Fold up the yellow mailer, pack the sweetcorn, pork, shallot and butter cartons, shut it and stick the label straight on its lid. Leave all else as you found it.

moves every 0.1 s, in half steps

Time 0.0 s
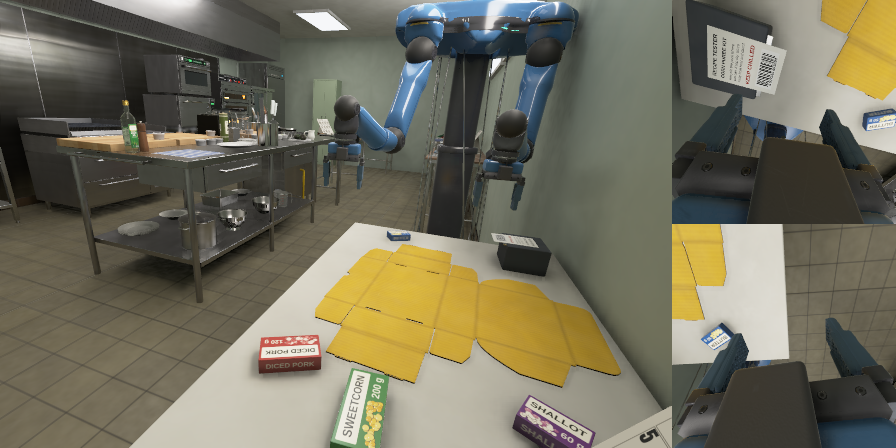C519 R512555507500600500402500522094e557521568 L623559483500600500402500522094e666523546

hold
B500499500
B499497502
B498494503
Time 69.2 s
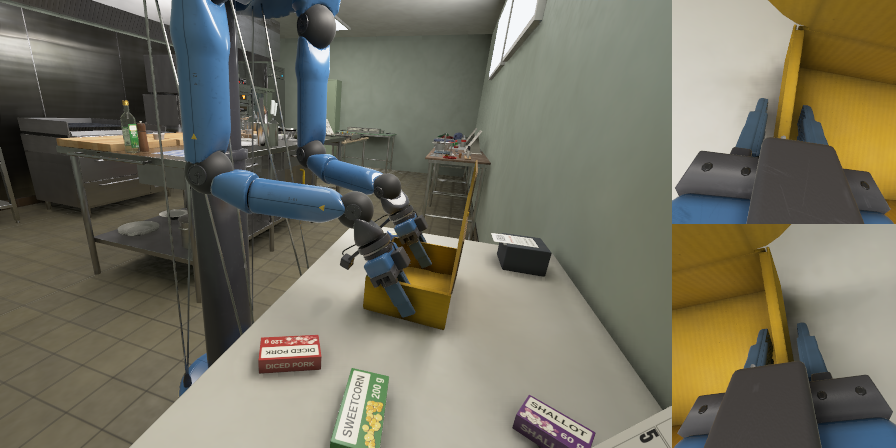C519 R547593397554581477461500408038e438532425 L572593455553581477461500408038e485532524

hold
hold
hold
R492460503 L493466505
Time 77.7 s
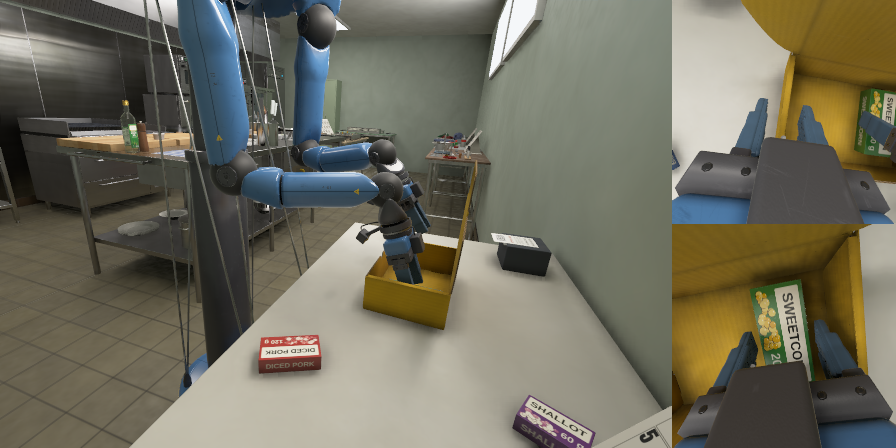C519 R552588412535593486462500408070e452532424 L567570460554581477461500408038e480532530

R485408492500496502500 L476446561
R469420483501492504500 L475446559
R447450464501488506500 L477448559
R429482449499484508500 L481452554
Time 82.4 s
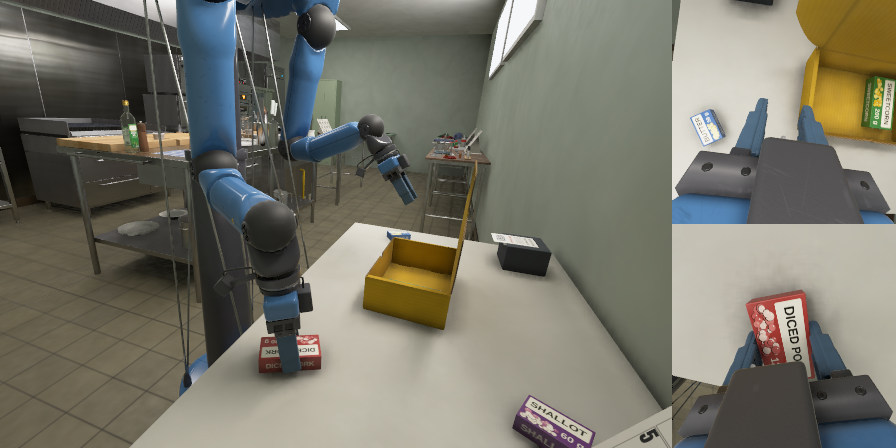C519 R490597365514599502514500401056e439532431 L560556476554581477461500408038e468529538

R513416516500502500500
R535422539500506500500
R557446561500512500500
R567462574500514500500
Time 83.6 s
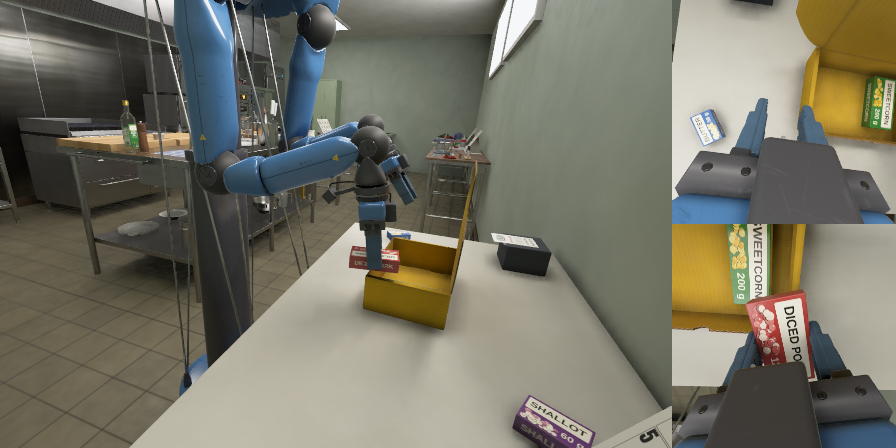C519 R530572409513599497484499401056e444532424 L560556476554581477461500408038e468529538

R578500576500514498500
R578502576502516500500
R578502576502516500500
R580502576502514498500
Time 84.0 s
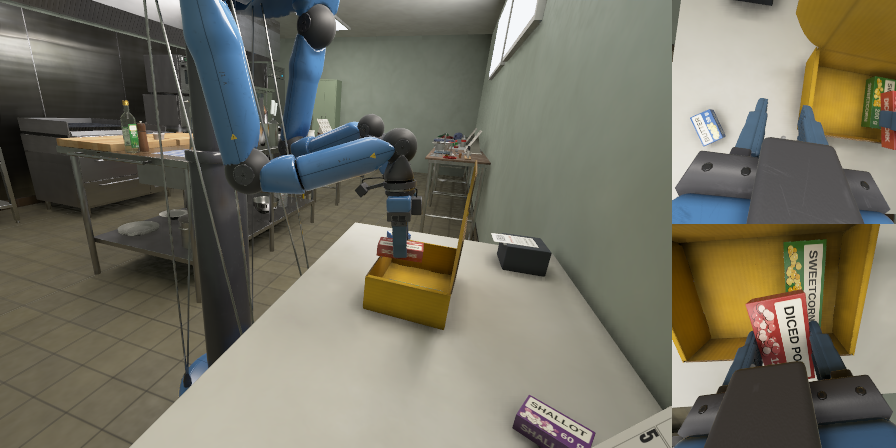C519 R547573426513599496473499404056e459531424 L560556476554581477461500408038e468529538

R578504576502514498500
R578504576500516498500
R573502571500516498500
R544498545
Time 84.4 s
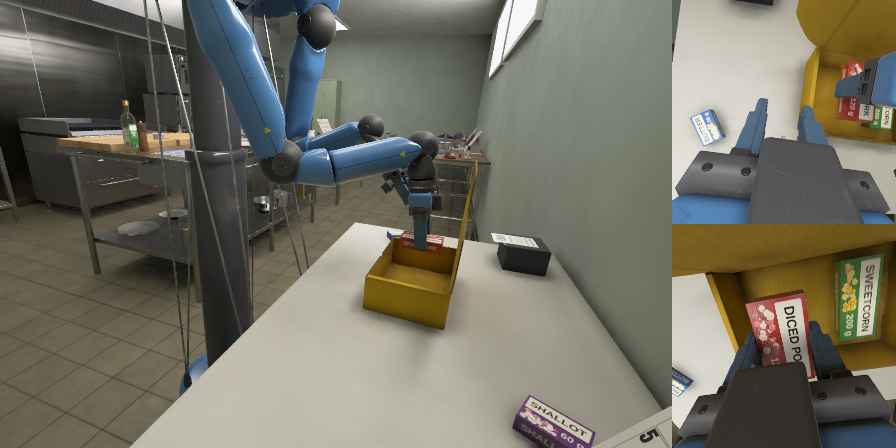C519 R563574442513599494462499407056e476526430 L560556476554581477461500408038e468529538

hold
hold
hold
hold
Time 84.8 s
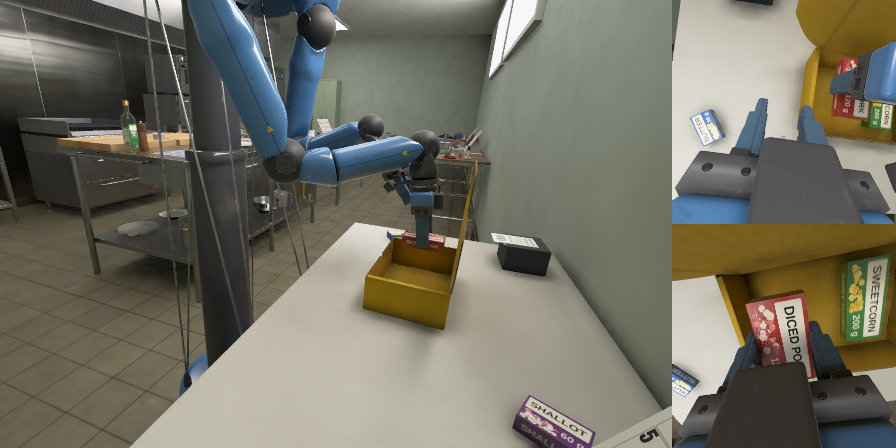C519 R563574442513599494462500407056e477525431 L560556476554581477461500408038e468529538

R502538500
R502578502
R500590500
R500582500
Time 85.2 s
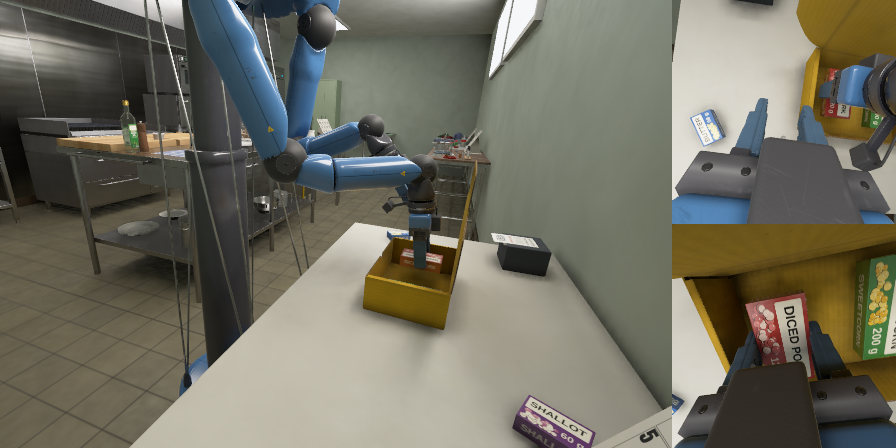C519 R563590442513599494462499407056e477525431 L560556476554581477461500408038e468529538

R498560500
R498534500500500500512
R500514500
hold
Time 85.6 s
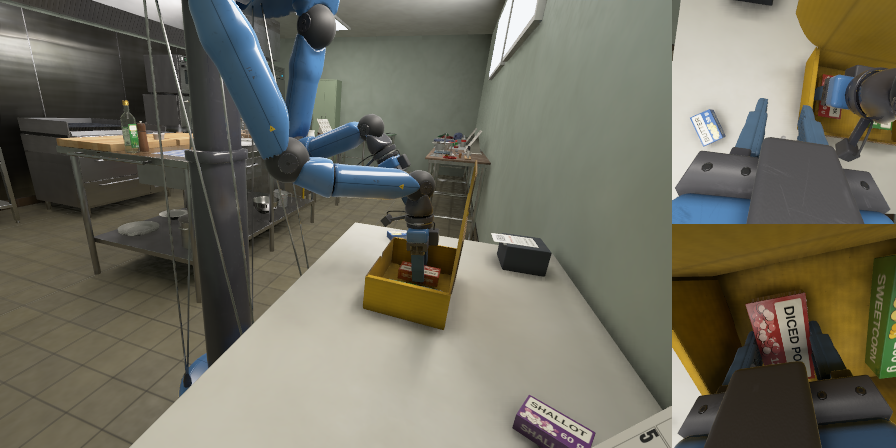C519 R563597442513599494462499407056e478525431 L560556476554581477461500408038e468529538

hold
hold
hold
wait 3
R500456500 L496498539501484506535
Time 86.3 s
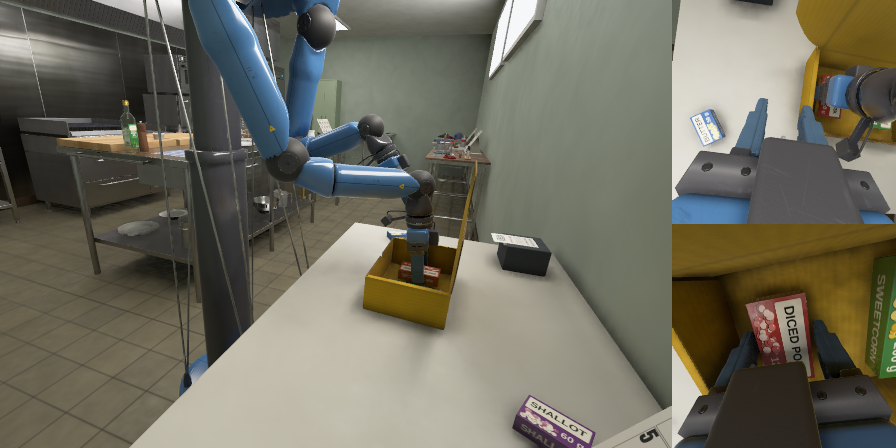C519 R563597442513599494462499407068e478525431 L560556476554581477461500408038e468529538

R500414498500500500512 L493498576502468514500
R496402490500502498500 L488498587503464516500
R490410475500504500500 L489498589503464516500
R483434446498508500500 L488498587503462516500
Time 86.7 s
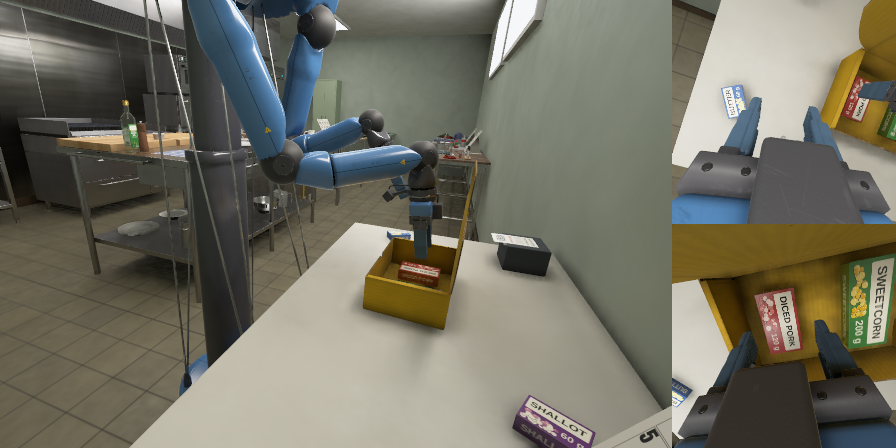C519 R562577440513599494461500408077e476526430 L558555494549587491485498401059e463528536

R476458419496514499500 L490498587503462516500
R472470407496516499500 L490498587503462516500
R470472406496516501500 L489498579503464516500
R470474406496516501500 L492498550504478510500
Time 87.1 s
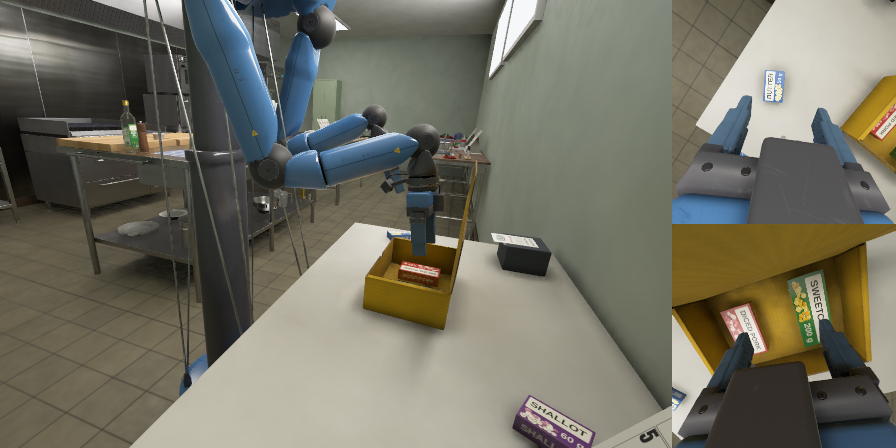C519 R557569420513599490451498413080e471528425 L556555513538592504514499401073e460528530

R470474408496516499500
R470474408494516499500 L499498504502498500500
R470474406494516499500
R470474406496516499500 L500500500
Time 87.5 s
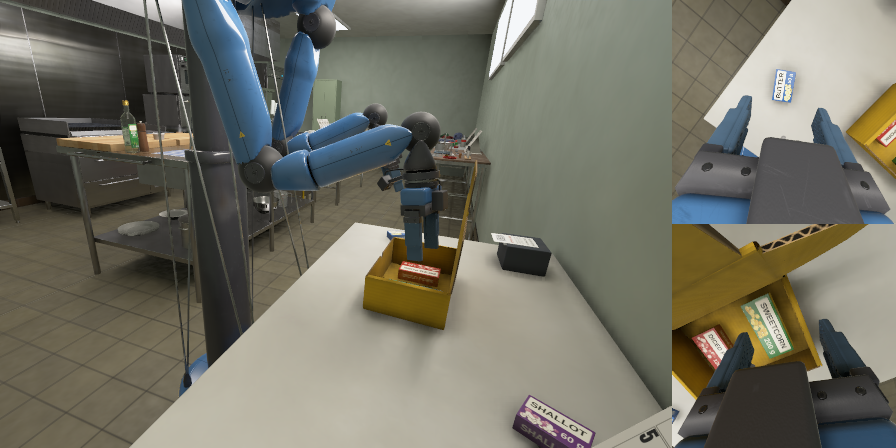C519 R550563400513598486441496420080e467529420 L555555515537593506517500401073e460528529

R472476407496516501500
R472474407494516501500
R472474407494516499500
R476474407495516497500
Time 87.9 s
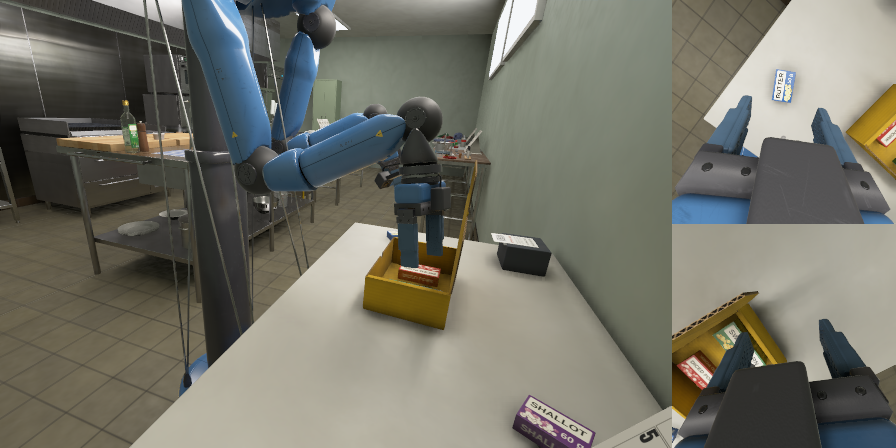C519 R544558379512598481431494428080e467529416 L555555515537593506517500401073e461528529

R486476407495514497500
R520484413495510497500
R554494422495506493500
R574498433494502491500
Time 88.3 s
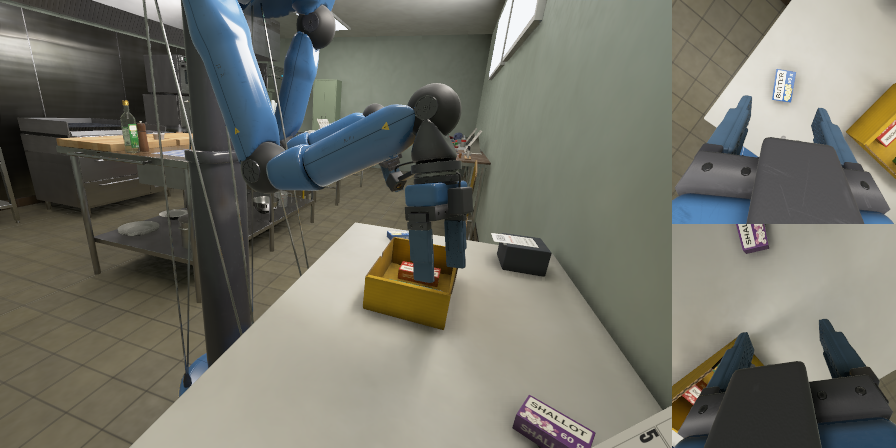C519 R548554360514596478425495434080e474525408 L555555515537593506517500401073e461528529

R581500438494500491500
R583500439494500489500
R583500441494500489500
R583500441494500489500
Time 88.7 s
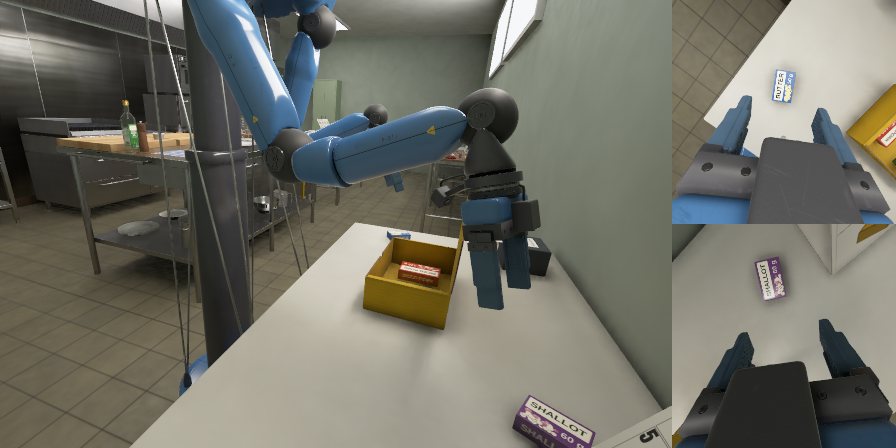C519 R566555346520594474425498434080e486518400 L555555515537593506517500401073e461528529

R578500446496500488500
R549500467
hold
hold
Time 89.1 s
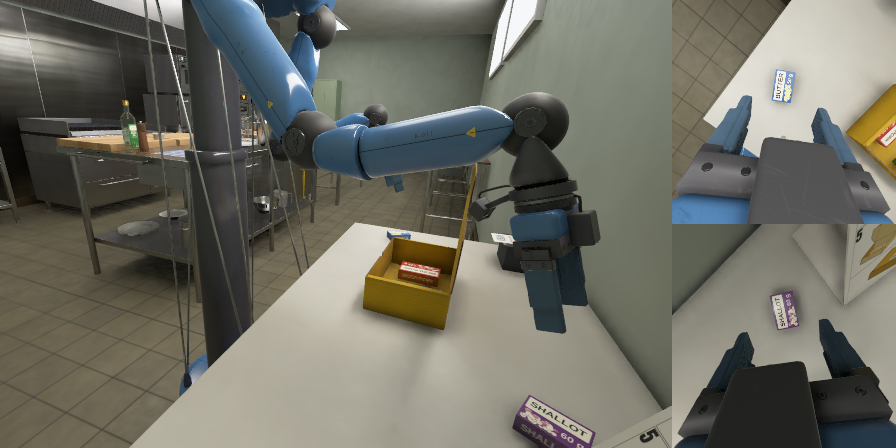C519 R576555338524593472425500434080e494511394 L556555515537593506517500401073e461528529

hold
hold
hold
hold
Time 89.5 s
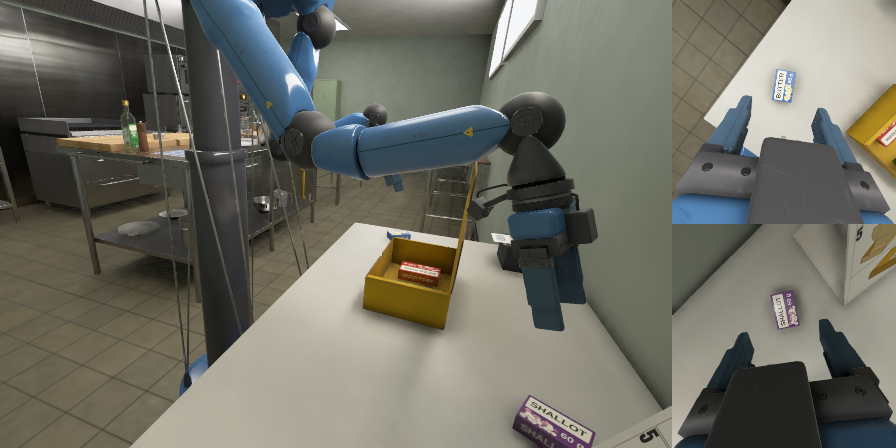C519 R576555338525593472425500434080e493511395 L555555515537593506517500401073e461528529

hold
hold
hold
hold
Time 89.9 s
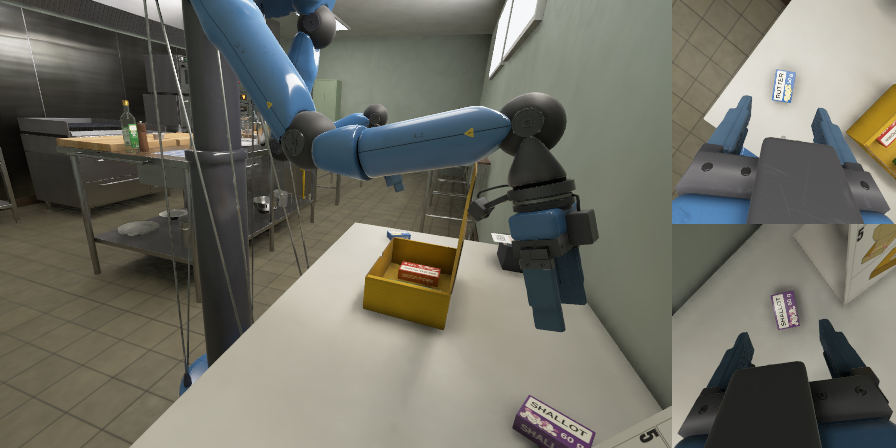C519 R576555338525593472425500434080e493511395 L555555515537593506517500401073e461528529

R500508500e500510502 L500508500e500510500
R500524500e500526502 L500524500e500524500
R500538500e498538502 L500538500e500536500
R500548500e498542502 L500548500e498540500
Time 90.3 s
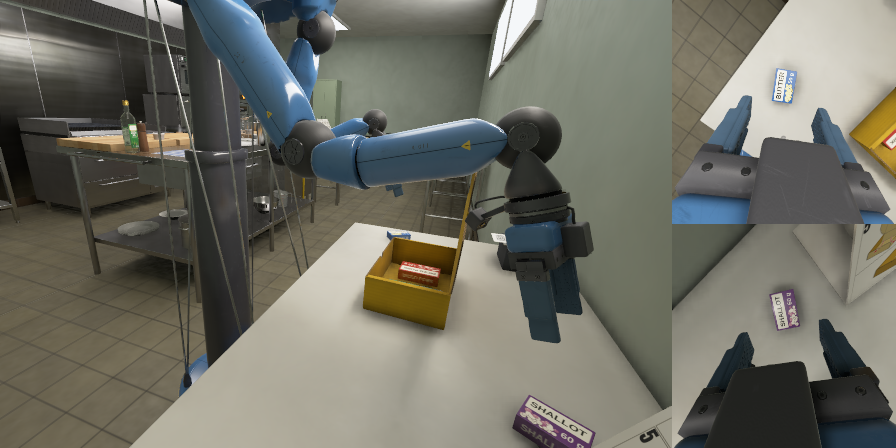C519 R576560338525593472425500434080e493516395 L555560515537593506517500401073e460533529

R500548500e498542502 L500550500e496540501
R500542500e500542502 L500542500e498540500
R500540500e500542502 L500540500e500540500
R500538500e500542502 L500540500e500540500
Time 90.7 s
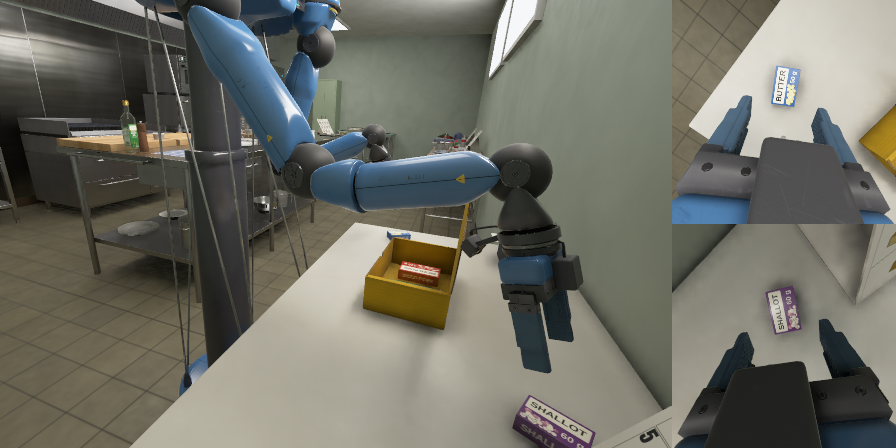C519 R576571338525593472425500434080e493525395 L555571515537593506517500401073e460542529

R500534500e500540500 L500534500e502542500
R500524500e500536500 L500522500e506538499
L500508500
hold
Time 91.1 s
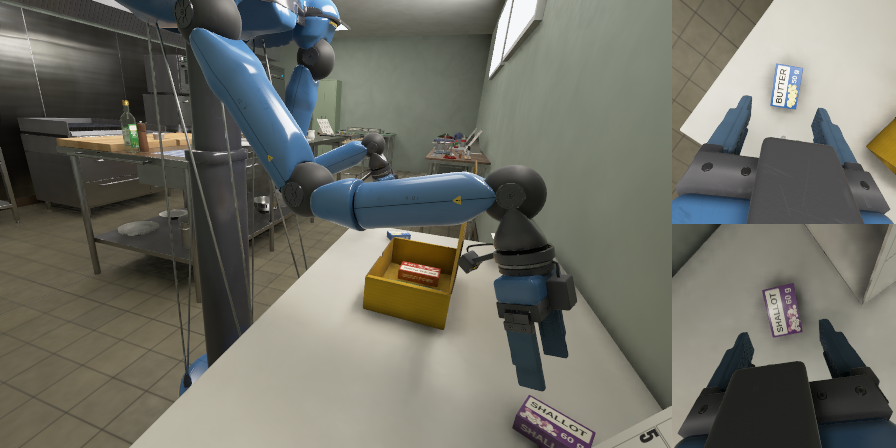C519 R576576338525593472425500434080e493532395 L556576515537593506517500401073e461549529

hold
L498502500
hold
R502506500 L502506500
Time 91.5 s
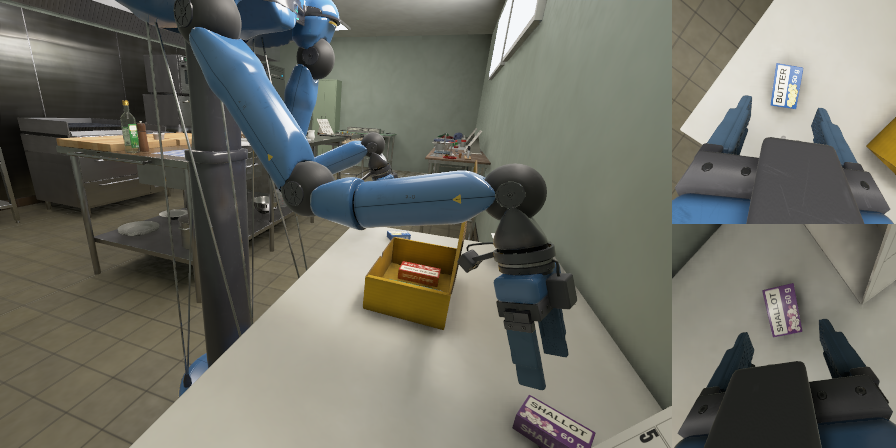C519 R576576338525593472425500434080e493532395 L555576515537593506517500401073e461549529

R507524495498498500500 L510524498
R512540490498496500500 L518540497500498500500
R514546489500496500500 L520544497500496500500
R514548487500496500500 L520546497
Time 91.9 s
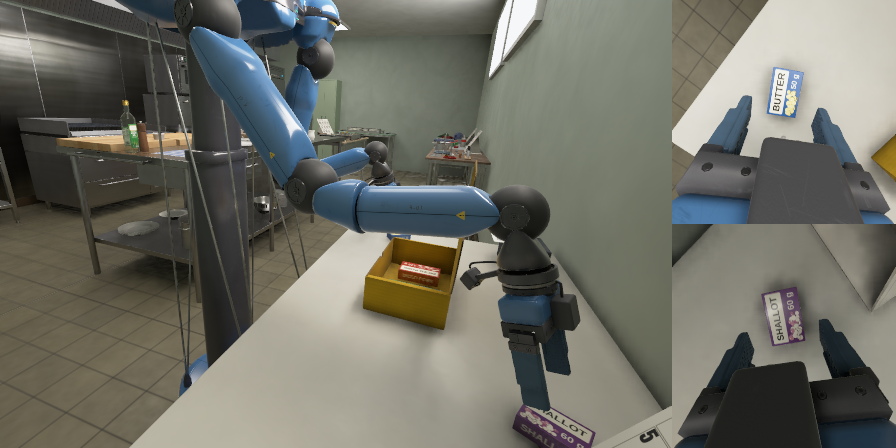C519 R578582337525593472426500433080e495530393 L558582515537593507518500402073e462549529

R516554485 L522554500
R515556483 L521556505
R514544486 L517546505
R509530490 L512530502
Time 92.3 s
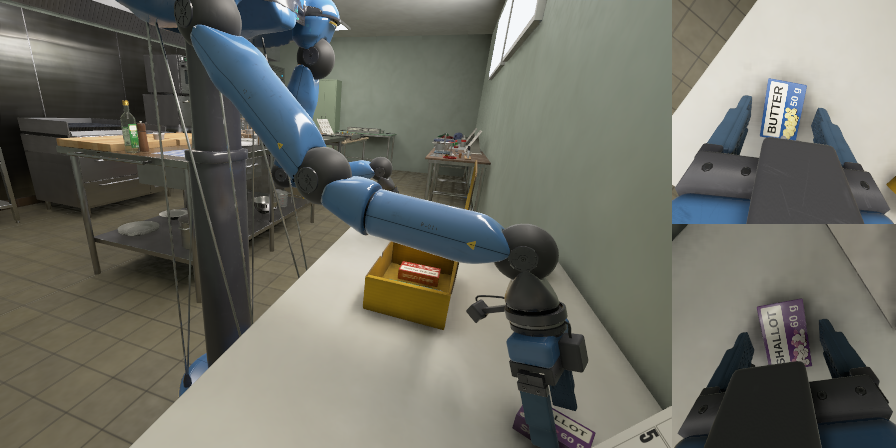C519 R582595333525593472427499432080e500524390 L563595515537593507519500402073e464550528

R504514497 L506514501
hold
hold
R500498500500500500466 L498498500500500500465
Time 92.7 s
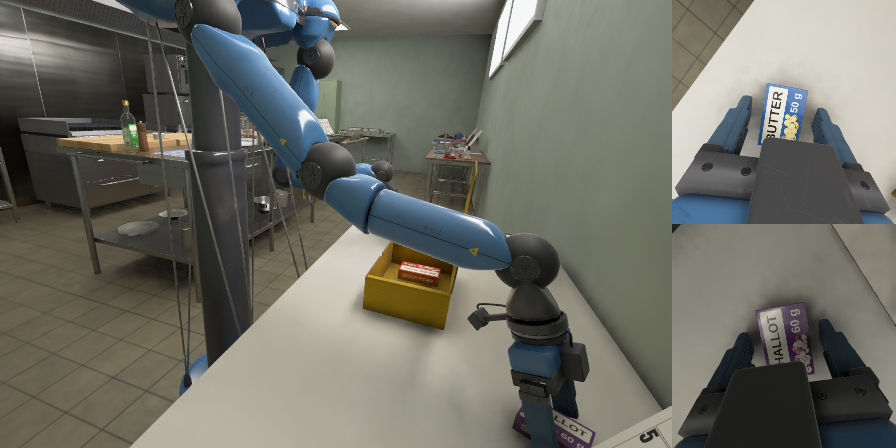C519 R582597333525593472427500432080e501523389 L564597515537593507519500402073e464550528

hold
hold
hold
hold
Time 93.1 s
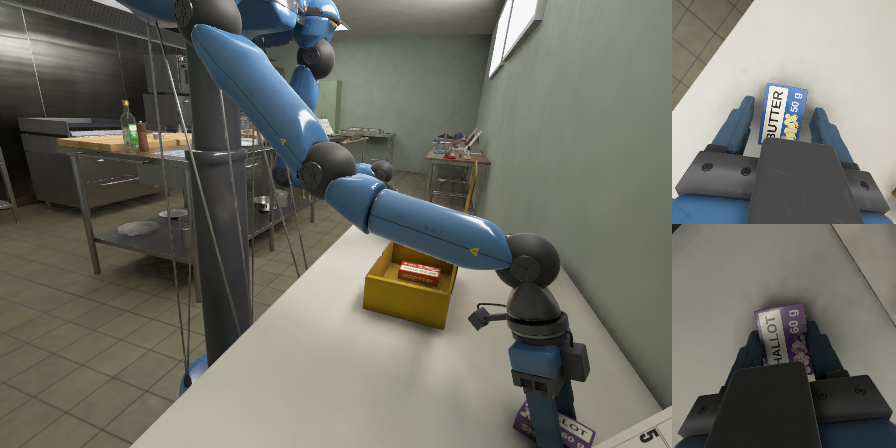C519 R583597333525593472427499432052e501523389 L564597515537593507519500402061e464550528

hold
hold
R498500500500500500493
R498500500500500500504
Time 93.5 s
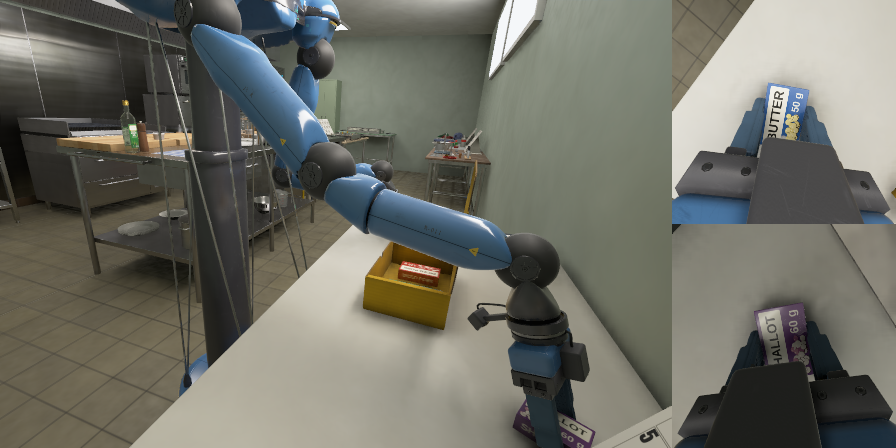C519 R582597333525593472427500432051e501523389 L564597515537593507519500402044e464550528

L500500500500500500494
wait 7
R500500498
hold
hold
R500476500 L500476500
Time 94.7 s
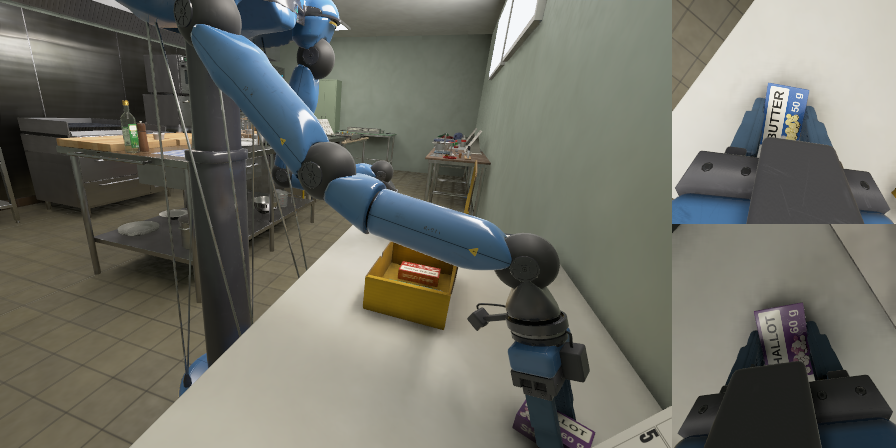C519 R582597332525593472427500432051e501523389 L564597515537593507519500402044e464550528

R500452500 L500452500
R500442500 L500442500
R500446500 L498446500
R500466500 L498468500
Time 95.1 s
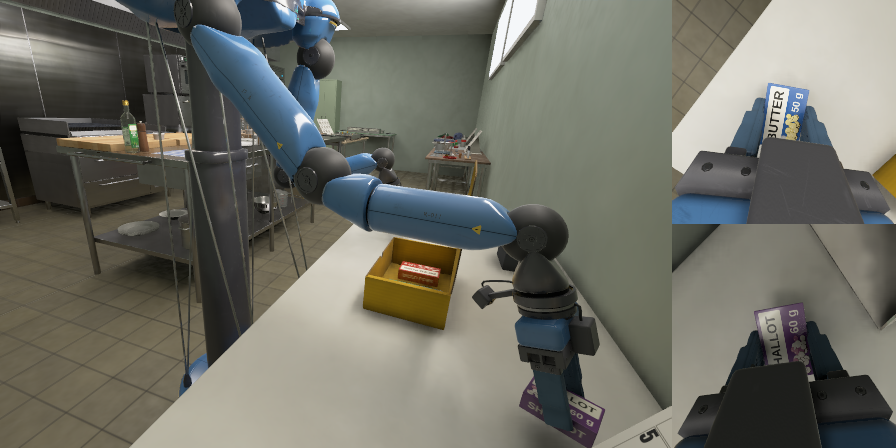C519 R582586332525593472427500432051e499525390 L564585515537593507519500402044e466550527

R500488500
hold
hold
hold
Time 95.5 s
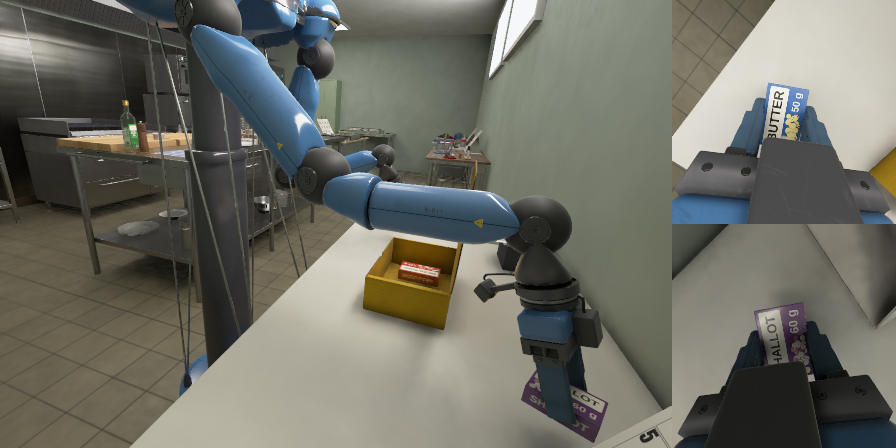C519 R582584332525593472427500432051e499525390 L564584515537593507519500402044e467551527

B491497501
B477492503
B463488505
B456485506
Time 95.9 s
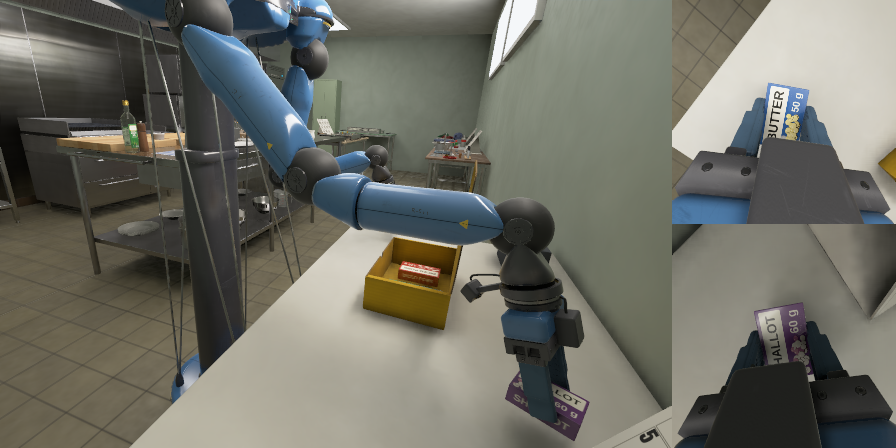C519 R576585334525593473428499431051e491525391 L555585517536593508520500402044e457551528

B454485506
B460487505
B472491503
B488496501
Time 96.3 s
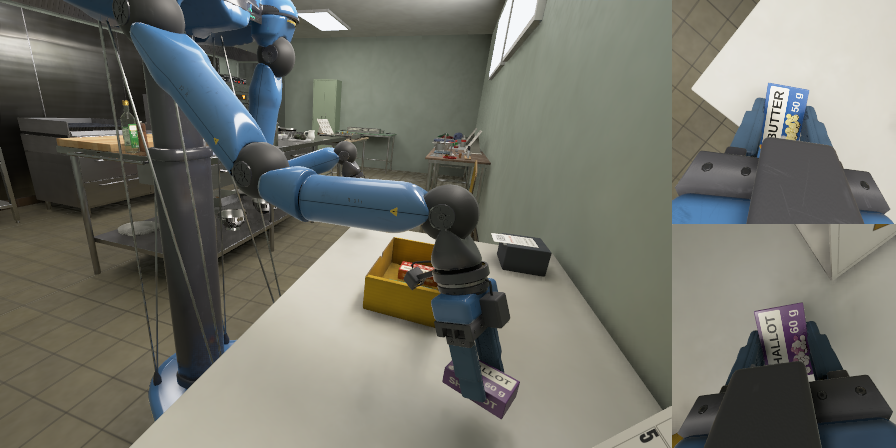C519 R556583338527592473429500430051e473525394 L534584520538592508521500402044e437550530

hold
hold
hold
hold
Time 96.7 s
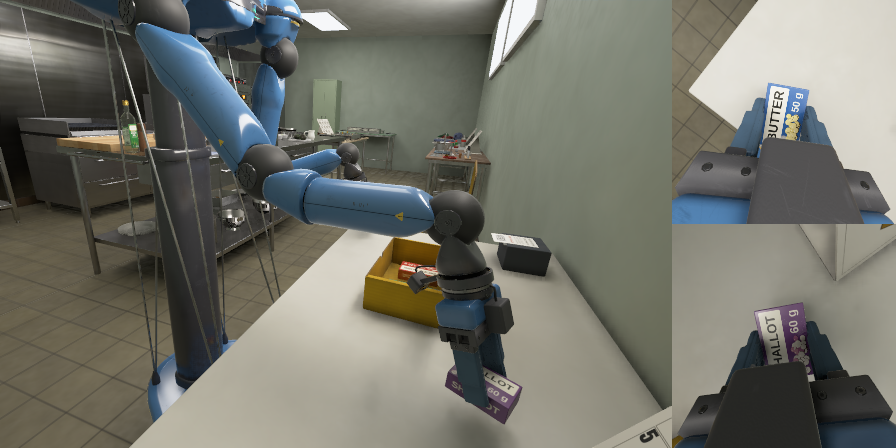C519 R559585338525593473429499430051e474525394 L536585520536593508521500402044e438551530

hold
hold
hold
hold
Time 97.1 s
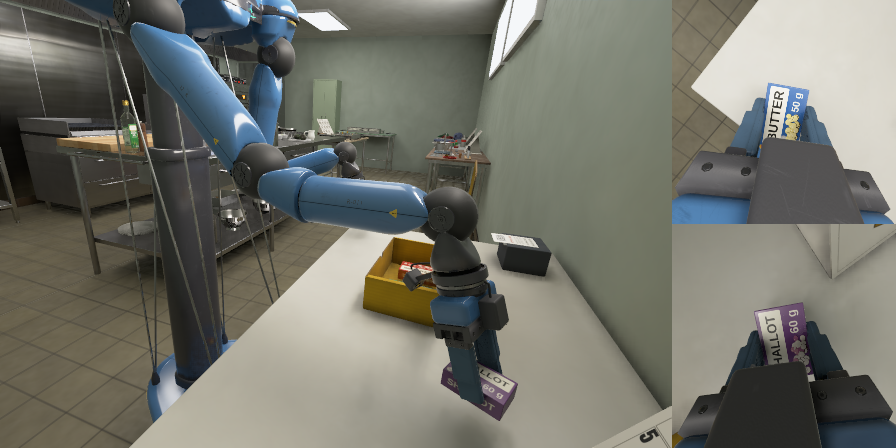C519 R557584338526593473429500430051e473525394 L534584520537593508521500402044e437551530

hold
R484482539500494500500 L512488463500508500500
R467466579500488498500 L524476425500516500500
R459464592500486498500 L530472412500520500500
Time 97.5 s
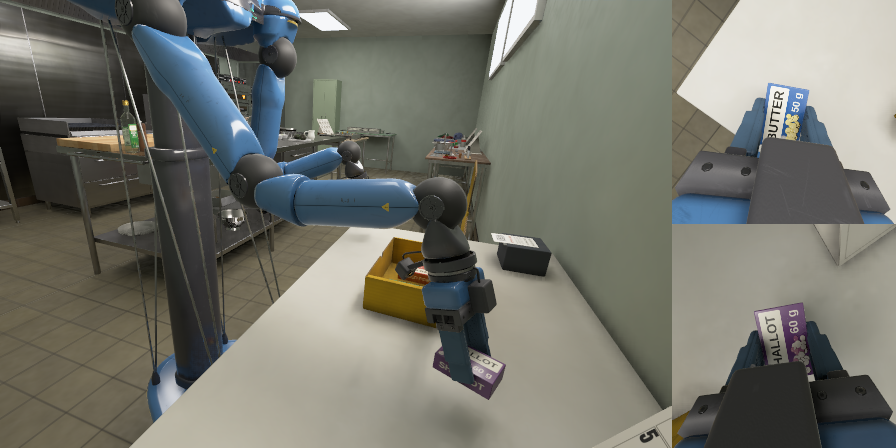C519 R554581346528592474432500427051e468532399 L538582512537593506515501401044e443552531

R461464592500484500500 L530474414498520500500
R463466591500484500500 L532476413498520500500
R465468591500486500500 L532474412500520500500
R471470592500486502500 L530474412500520500500
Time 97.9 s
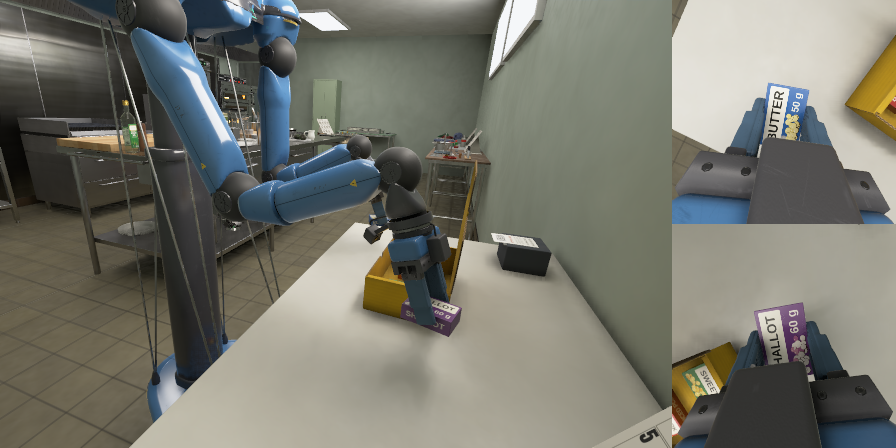C519 R546573366531592477441500420051e457542410 L545577493538593501500501400044e457553526

R479476595502484502500 L530474412498520500500
R498490600502484500500 L532478413498520500500
R517502603500484500500 L532482413500520500500
R527508603500484502500 L532488412500520500500
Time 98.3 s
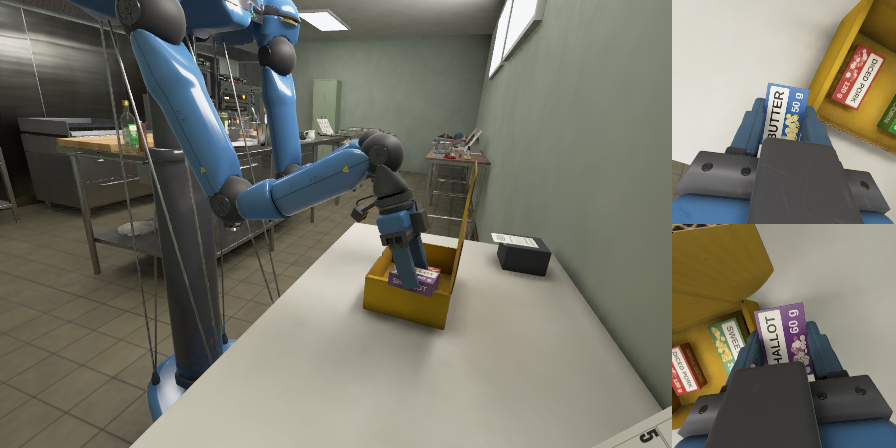C519 R545570388534592481451500413051e453545417 L552572473537593495485501401044e471551517

R529510601502484502500 L534494411498520500500
R527510599502484502500 L534500411498520500500
R523508591502486500500 L534504411498518500500
R516502556 L534506411498518500500
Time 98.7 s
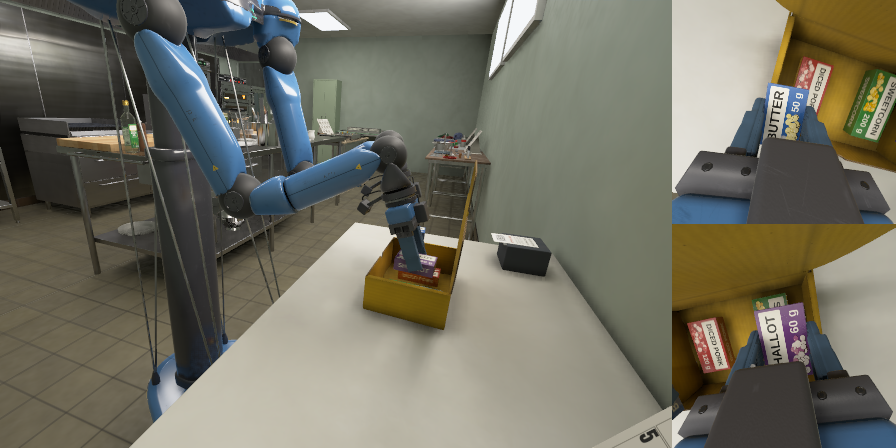C519 R551573410535593485461500408051e455544424 L560572453535593489470500404044e482547506

R505500519 L531506420500518498500
L518502450500512498500
R498500498500498500500
L500498500
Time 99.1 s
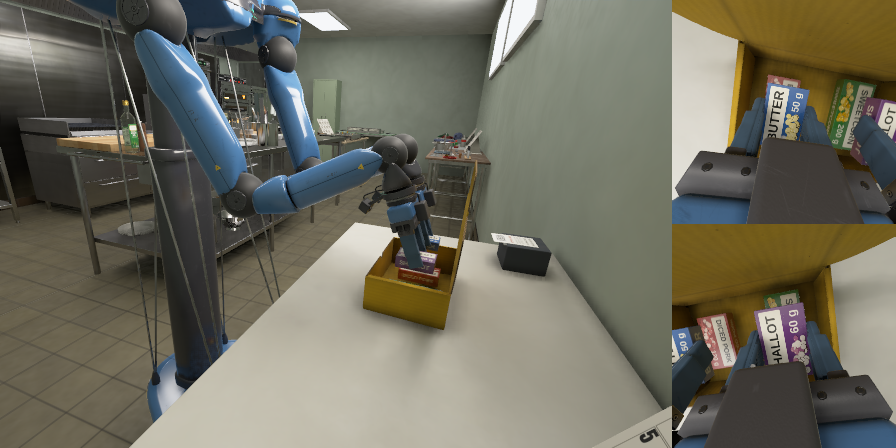C519 R552573412535593486462500407051e456544424 L564573441535593486462500407044e487544500

hold
hold
hold
hold
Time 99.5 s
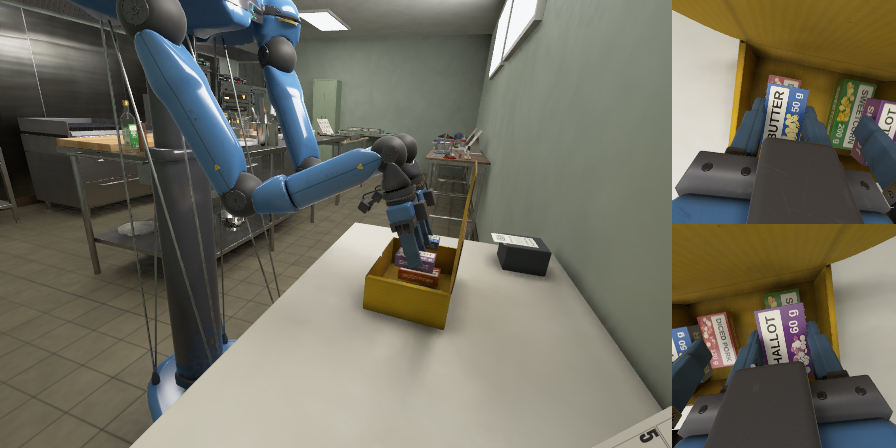C519 R552573412535593486462500407051e456544424 L564573442535593486462500407044e487544500

hold
R498498500
hold
hold
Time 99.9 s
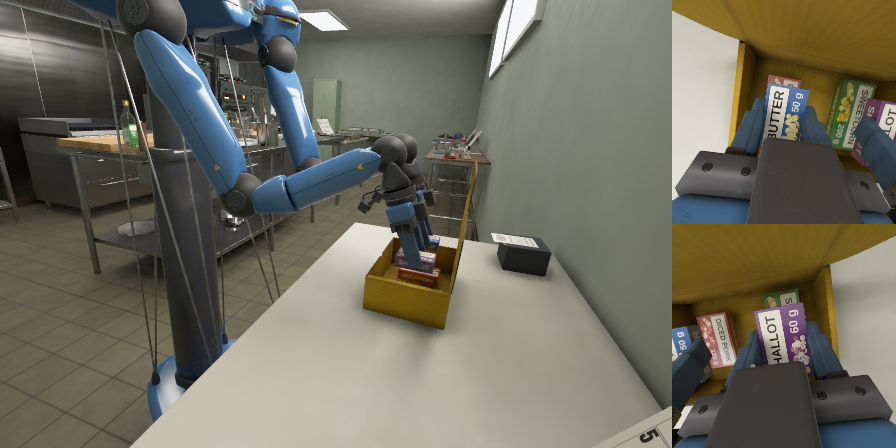C519 R552573412535593486462500407051e456544424 L564573442535593486462500407044e487544500

hold
R500522500 L500526500
R500546500 L500552500
R498554500 L500560502
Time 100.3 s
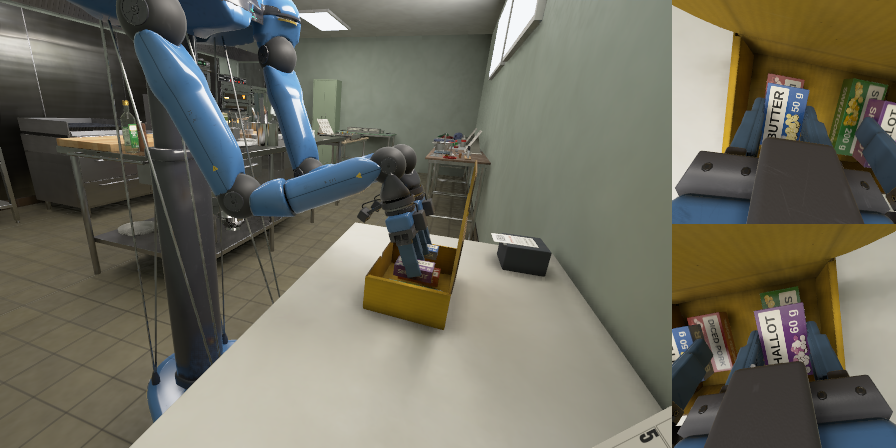C519 R552580412535593486462500407051e454545424 L564580442534593486462500407044e486545501

R500548500 L500554502
R500538502 L498542500
R498528500500502500513 L498528500500500500513
R498514500 L500512500
